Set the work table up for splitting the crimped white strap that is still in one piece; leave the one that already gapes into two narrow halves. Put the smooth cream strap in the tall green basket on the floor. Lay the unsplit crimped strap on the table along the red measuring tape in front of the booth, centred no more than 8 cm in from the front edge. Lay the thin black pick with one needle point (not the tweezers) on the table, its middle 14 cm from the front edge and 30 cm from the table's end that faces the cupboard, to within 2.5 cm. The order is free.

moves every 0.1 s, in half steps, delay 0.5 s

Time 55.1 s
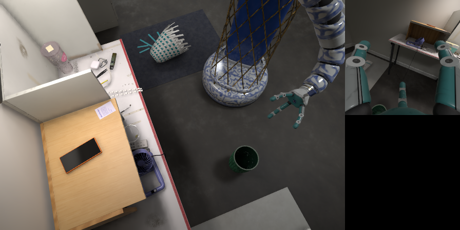C568 R606721338421510440444528578142t500418647i571541647m429541647e640660414

R498498502
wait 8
R496498502498502498500t500501500i499500500m501500500
R482500498491508491500t500512500i490494500m510494500
R461504494482514482500
R437508488473524471500t500510499i491495499m509495499
R418510486464532463500t500507499i491495499m509495499
R406512485458538458500t500506500i490495500m510495500
R402510484451540457500t500505500i490494500m510494500e422522468
R398510486449540457500t500506500i489494500m511494500
R398512488450542459500t500507500i490494500m510494500
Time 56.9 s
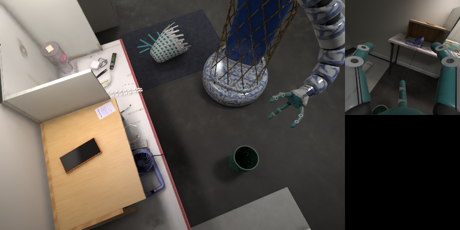C568 R604721338419511442448532579128t500428647i562536647m438536647e639660413

R399512492450542461500t500508500i490494499m510494499
R399512492450544463500t500509500i490494495m510494495
R401508494448544465500t500509500i490494491m510494491e431538493
R401512498448544465500t500509500i488493488m512493488e436548500
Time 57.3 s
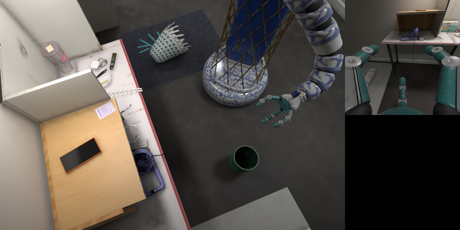C568 R591723336413518454471557577106t500436647i551530647m449530647e630663408

R401510500446546467500t500512495i490494491m510494491e446552503
R398506500445546469500t500512491i490494495m510494495
R400508504447548473500t500512488i491495498m509495498
R400506504447548475500t500512491i495497499m505497499
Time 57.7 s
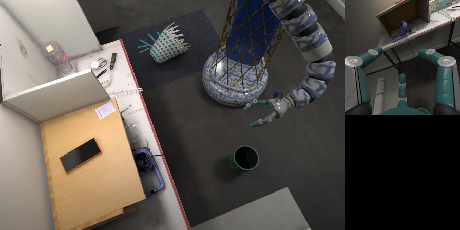C568 R576725334409526469502579561079t500446646i538522645m462522645e617666404

R404506506447548475500t500509495i495497500m505497500
R402504508445548477500t500506498i496498500m504498500
R402504510445550477500t500505499
R404502510446550479500t500504500m502499500
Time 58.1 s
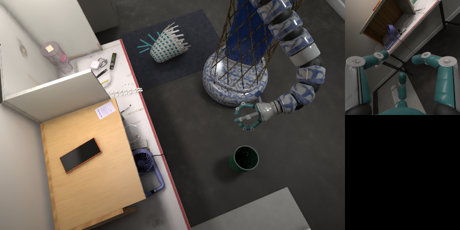C568 R563727334408536481527589538052t500458644i526515634m474515634e609673404

R405502512446552479500t500506500
R409500513446552481500t500503500i498499499m502499499
R411498517448554483500t500505497i494496496m506496496
R413498519448554483500t500501499i498499499m502499499
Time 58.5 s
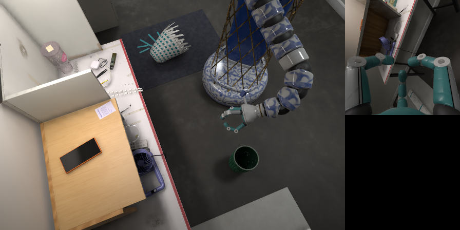C568 R545729335411546495546589498030t500473633i518510633m482510633e601677402

R416496520448554485500t500503499i496498498m504498498
R418496524448554485500t500500502i503502502m497502502
R422496528448554487500
R423494530448556487500t500500501m496502502
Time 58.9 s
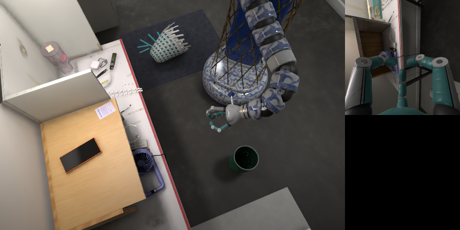C568 R531730337417555504550577460023t500479633i516509632m484509632e591678399

R423494534448556487500i502501501
R427492535451558489500
R425488538451558489500
R428486539451558491500
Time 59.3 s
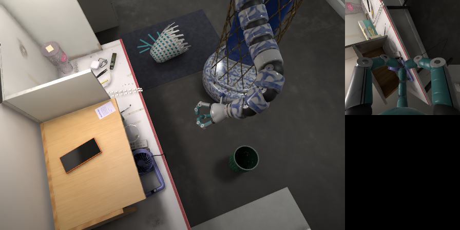C568 R518730340424564510539557428016t500482631i512507630m488507631e580677398

R426484542451560491500
R426484544451560493500
R424486548451560493500
R424482548451560493500
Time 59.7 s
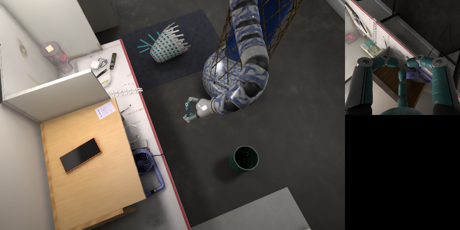C568 R506730345432573512517532407021t500482632i516509632m484509632e570678400

R425482552453560493500
R423476552453560495500
R421476554453560495500
R419476558453560495500e449498535
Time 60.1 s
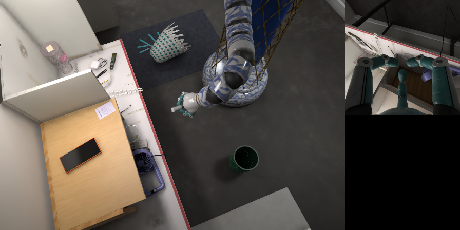C568 R495728351440579513487506401021t500482632i516509632m484509632e560679404

R418476560453560495500e455494535
R416476565453560495500e461488532
R414472565453562495500e461484532
R410466565451562497500e455484533
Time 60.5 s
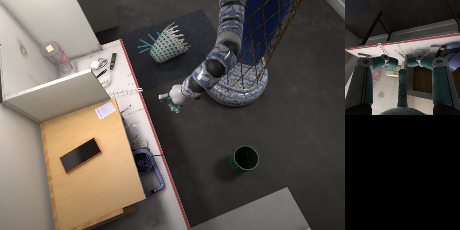C568 R484725358447584509457483411021t500482632i516509632m484509632e551679409

R406466570453562497500
R405466572453562497500
R401466576453560497500
R399464576453560497500
